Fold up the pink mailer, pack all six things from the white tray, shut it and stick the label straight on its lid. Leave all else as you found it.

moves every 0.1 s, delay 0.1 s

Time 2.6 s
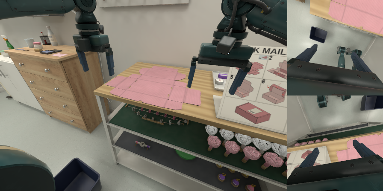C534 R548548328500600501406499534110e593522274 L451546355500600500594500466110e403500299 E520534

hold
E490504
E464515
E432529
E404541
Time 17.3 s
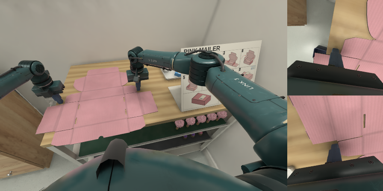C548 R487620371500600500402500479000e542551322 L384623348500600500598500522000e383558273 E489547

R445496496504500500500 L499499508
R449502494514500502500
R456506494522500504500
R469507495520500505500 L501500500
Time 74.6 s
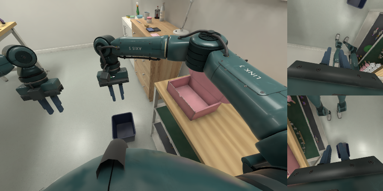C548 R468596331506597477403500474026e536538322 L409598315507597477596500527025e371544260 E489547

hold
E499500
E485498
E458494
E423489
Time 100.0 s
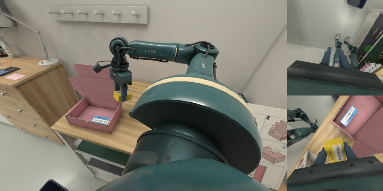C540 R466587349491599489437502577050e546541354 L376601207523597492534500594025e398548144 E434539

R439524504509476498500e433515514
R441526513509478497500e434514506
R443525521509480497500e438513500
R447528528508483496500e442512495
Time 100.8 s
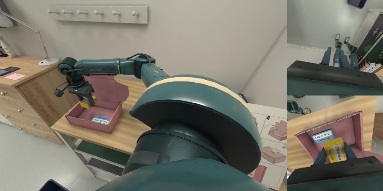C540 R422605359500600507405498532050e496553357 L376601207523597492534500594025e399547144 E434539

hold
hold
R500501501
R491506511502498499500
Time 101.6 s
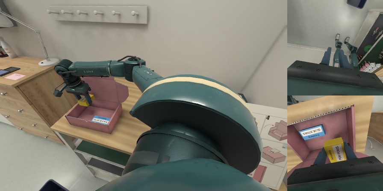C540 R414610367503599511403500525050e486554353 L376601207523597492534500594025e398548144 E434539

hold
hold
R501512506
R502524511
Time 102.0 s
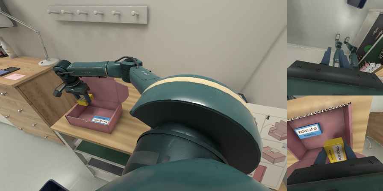C540 R412611370503599513403500523050e485554353 L376601207523597492534500594025e398548144 E434539

R503532509
R501533504
R500534500
R500532499
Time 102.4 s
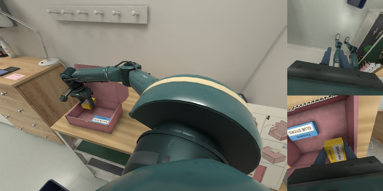C540 R412623373503599512403500523050e484559352 L376601207523597492534500594025e398548144 E434539

R500524500
R500515500
R500508500
R501505500
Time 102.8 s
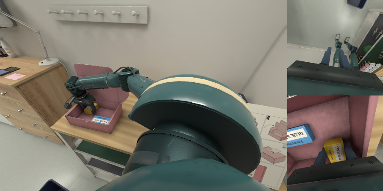C540 R412633373503599512403500523050e482563350 L376601207523597492534500594025e398548144 E434539

R500502500
R500501500
hold
hold
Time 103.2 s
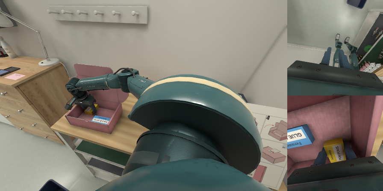C540 R412634373503599513403500523050e482564350 L376601207523597492534500594025e398548144 E434539

R500500500500500500515
R500500500500500500510
hold
hold
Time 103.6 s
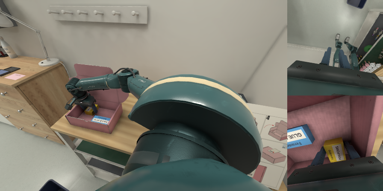C540 R412635373503599513403500523060e482564350 L376601207523597492534500594025e398548144 E434539

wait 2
R500498500
R500491500
R500482500
R500471500
R500462500
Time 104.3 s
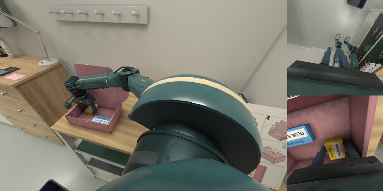C540 R412631373503599513403500523060e483562350 L376601207523597492534500594025e398548144 E434539

R499457501
R503459498500503500500
R521469482500513500500
R543480467500525499500
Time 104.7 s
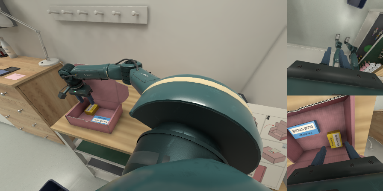C540 R412616373503599513403500523060e485555353 L376601207523597492534500594025e398548144 E434539

R556486460501532498500
R559486460502534498500
R560486463502536498500
R561486467502537498500
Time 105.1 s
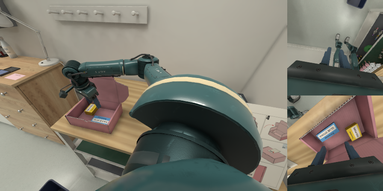C540 R433606358509599512421500561060e503553358 L376601207523597492534500594025e398548144 E434539

R560486472503538498500
R560486476504538497500
R559487482505538496500
R557488487505538496500
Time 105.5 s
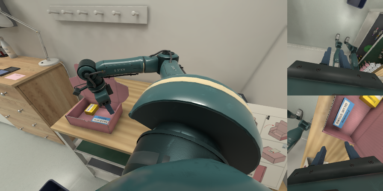C540 R459600346517598510463497593060e522549359 L376601207523597492534500594025e398548144 E434539

R557489492506538497500
R556490496508537496500
R555491501508537496500
R554491506509537496500e547485478
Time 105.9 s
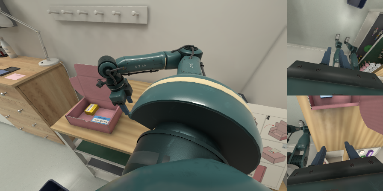C540 R482596343526596508516488598060e541543355 L376601207523597492534500594025e398548144 E434539

R553492511510537496500e546487474
R552494514510536495500e541485472
R551495518511535495500e535475470
R551496522513535495500e529464468
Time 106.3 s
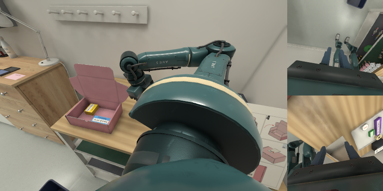C540 R504593347534594505562474574060e561537345 L376601207523597492534500594025e398547144 E434539

R550496526514534494500e521464471
R550497530515534494500e516474475
R550500533515534494500e513484480
R547502532515531495500e508489485
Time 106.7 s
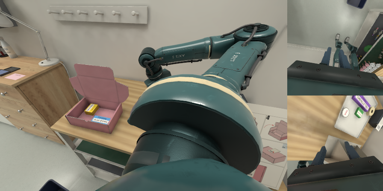C540 R525591357543590503586458528060e571524332 L376601207523597492534500594025e398548145 E434539

R530501521510519496500e505496492
R511500508504507498500e501500498
hold
hold
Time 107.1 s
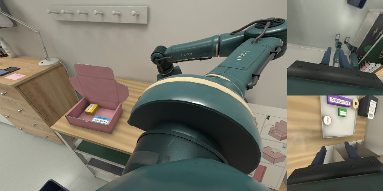C540 R539591366548588501588452495060e574521328 L376601207523597492534500594025e398547144 E434539

hold
hold
R520503516507513498500
R541505532514526495500
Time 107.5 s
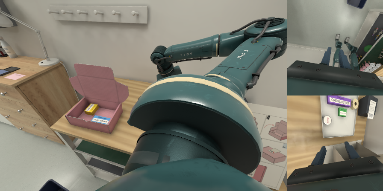C540 R539591367548588501588452494060e573521328 L376601207523597492534500594025e398547144 E434539

R553508540518532493500
R553510539519531493500e498504505
R554512538521531493500e498508507
R555514537522530493500e496511510
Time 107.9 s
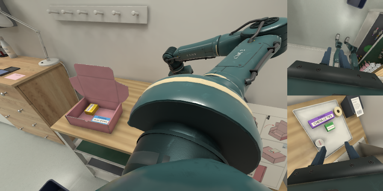C540 R560596383556583499569453444060e573521329 L376601207523597492534500594025e398548144 E434539

R558518535522529492500
R560521532523529492500
R561523525523527492500
R562526518523525492500
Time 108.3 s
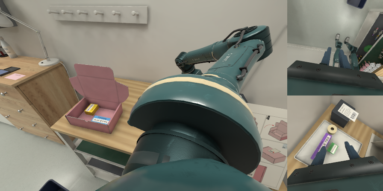C540 R585604397564577498532471410060e570526334 L376601207523597492534500594025e398548144 E434539

R563528510522523493500e494520511
R558528503520520494500e496522509
R537518500513513496500
R513506500506504498500
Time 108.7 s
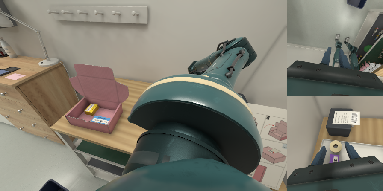C540 R609615401570571497499497400060e567534339 L376601207523597492534500594025e398548144 E434539

hold
R500500500500500500500
hold
hold
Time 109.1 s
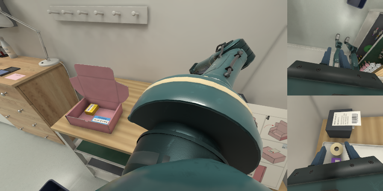C540 R611616401571571498497500400060e567535339 L376601207523597492534500594025e398548144 E434539

R504517500500500512514
R507533500501500523500
R507537500501500521500
R503532500501500511500
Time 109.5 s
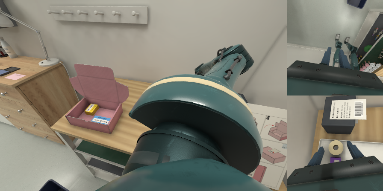C540 R612622401559581498497500400074e568539339 L376601207523597492534500594025e398548145 E434539

R500524501
R500516500500499501500
R500508500
hold
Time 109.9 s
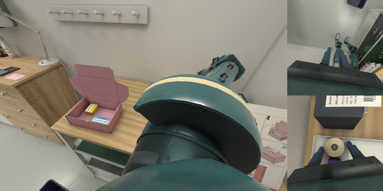C540 R613634401550587499498500400074e567547340 L376601207523597492534500594025e398548144 E434539

hold
hold
R500500500500500500493
hold
R500500500500500500493
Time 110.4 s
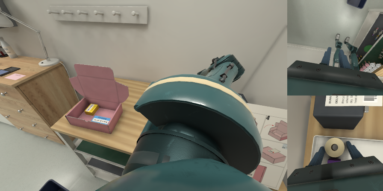C540 R613634401550587499498500400068e567547340 L376601207523597492534500594025e398548144 E434539

hold
R500500500500500500493
hold
R500500500500500500493
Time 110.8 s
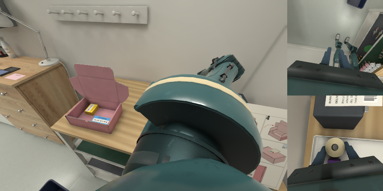C540 R613634401550587499498500400058e567547340 L376601207523597492534500594025e398548144 E434539

hold
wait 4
R500497500
R500492500
R500481499500501500500
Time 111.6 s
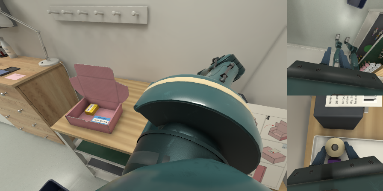C540 R613633401550587499498500400057e567547340 L376601207523597492534500594025e398548144 E434539

R501467499e510480490 Le500499500
R489458497499498500500e515471484
R467457494497493501500
R450456491496488501500
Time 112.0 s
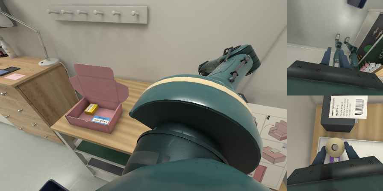C540 R609619400550587499500499400057e571538336 L376601207523597492534500594025e398547144 E434539

R445456487495487501500
R445457484495487501500e507469479
R446458482495487501500e506475480
R446460480495487501500e504477481
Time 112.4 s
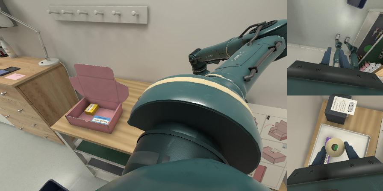C540 R587600395549587503519493402057e575522327 L376601207523597492534500594025e398547144 E434539

R446461477495486501500e502479484
R445463475495486501500e501483486
R444464473495486502500e500486488
R444468472495485502500e499489491
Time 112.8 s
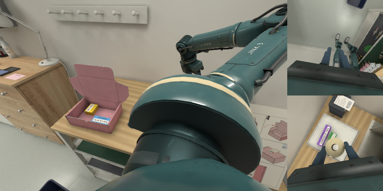C540 R564583385547588508539488409057e576513320 L376601207523597492534500594025e398547144 E434539

R442471471496485502500e498492496
R440474470497484502500e496495502
R438479470497484502500e494499510
R436486471498484503500
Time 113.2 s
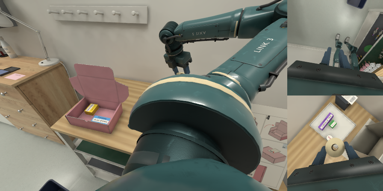C540 R544572374544589514556485419057e575509318 L376601207523597492534500594025e398547144 E434539

R433493473499483503500
R433500477500483503500e473499533
R432507480500484503500e464496537
R435514485501486503500e458499539
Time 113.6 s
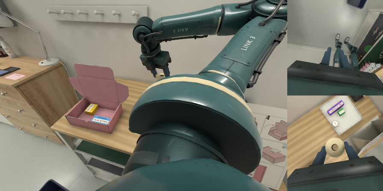C540 R513568362536590525576487437057e568509328 L376601207523597492534500594025e398547144 E434539

R439519490502487503500e458514542
R443521495502488503500e458528542
R452521498502490503500e462532535
R461521501502493503500e466518523
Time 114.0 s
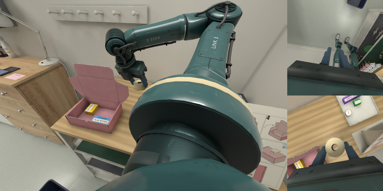C540 R492574358529590532586490450057e550514345 L376601207523597492534500594025e398547144 E434539

R466520502502494502500e467499513
R465520503502494502500e463485506
R459524505502493502500
R456528508503492502500
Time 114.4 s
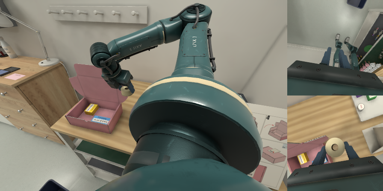C540 R474584359523589538591494459057e534515352 L376601207523597492534500594025e398547144 E434539

R452533511503492502500
R447538514503491503500
R444542516503491503500
R445544518504492503500
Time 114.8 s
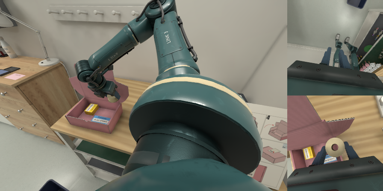C540 R456596363518588544595496468057e510510352 L376601207523597492534500594025e398547144 E434539

R457535515503494502500
R478518509502496502500
hold
R500499501
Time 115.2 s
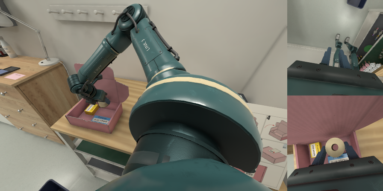C540 R440610368512587548597500477057e491515350 L376601207523597492534500594025e399547144 E434539

hold
R499503501 L499503500
R500509501e500510501 L500509500e500509500
R501517500e500518501 L501517500e500517500
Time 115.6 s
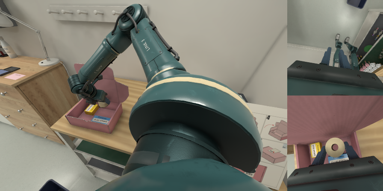C540 R439610368511587549597500477057e491515351 L376601207523597492534500594025e398547144 E434539

R501522500e500522500 L500522500e500521500
R500521500e500521499 L499520500e500521500
R500514500e501516500 L500514500e500516500
R500505500 L500506500
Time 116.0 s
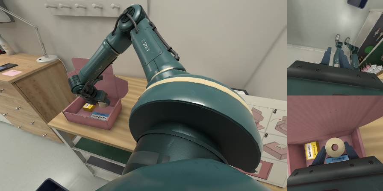C540 R439610368512587549597500477057e491514351 L376601207523597492534500594025e398546144 E434539

hold
hold
hold
hold
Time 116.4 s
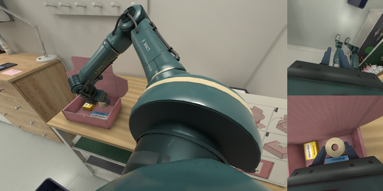C540 R439610368511587549597500477057e491516351 L376601207523597492534500594025e398547144 E434539

R502510503
R503521506
R503527505
R501525503
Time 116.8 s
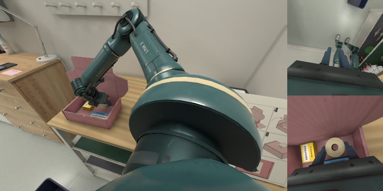C540 R440616369512587549597500477057e490518351 L376601207523597492534500594025e398547144 E434539

R501519501
R500513500500500500500
R500508499
R500505500
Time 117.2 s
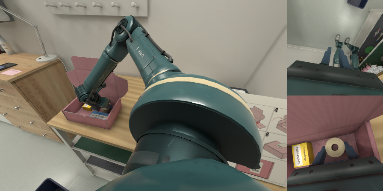C540 R440623370512587549597500477057e486522351 L376601207523597492534500594025e398547144 E434539

R500503500
hold
hold
R500503500499500500515
R500503500499500500507
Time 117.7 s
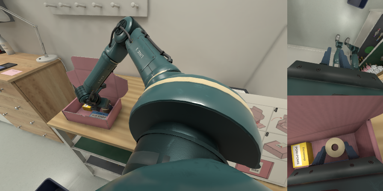C540 R440623370512586549597500476057e486523351 L376601207523597492534500594025e398547145 E434539

R500501501500500500500
R500499500
hold
hold
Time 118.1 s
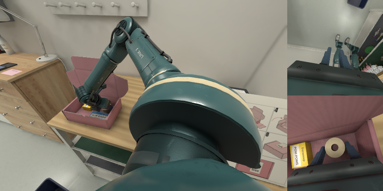C540 R440624370512587548597500476064e486523351 L376601207523597492534500594025e398547144 E434539

R500495500
R500487500
R500477500
R500466500
